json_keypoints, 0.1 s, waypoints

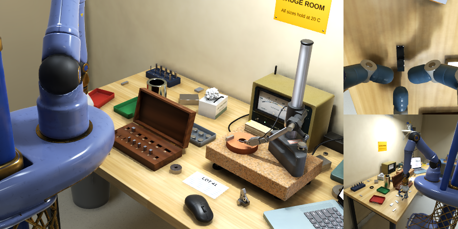R 266 214 18, 0 0 -100, 84 -54 0, 19, tips 0 -18 133, 15 9 133, -15 9 133. Base. Camera -621 -1068 942, 63 60 -48, 70 -71 3
{"arm": {"points": [266.2, 213.9, 138.3, 249.3, 224.2, 18.3, 282.5, 202.9, 18.3], "thumb": [0.0, -17.9, 132.6], "index": [15.2, 8.9, 133.0], "middle": [-15.3, 8.7, 133.1]}, "base": [0.0, 0.0, 0.000]}

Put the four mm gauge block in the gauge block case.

{"arm": {"points": [265.1, 209.5, 125.0, 248.4, 220.2, 5.1, 281.3, 198.6, 5.0], "thumb": [0.0, -16.4, 133.0], "index": [15.3, 9.0, 132.9], "middle": [-15.4, 8.7, 133.0]}, "base": [-0.3, -0.1, 0.000]}
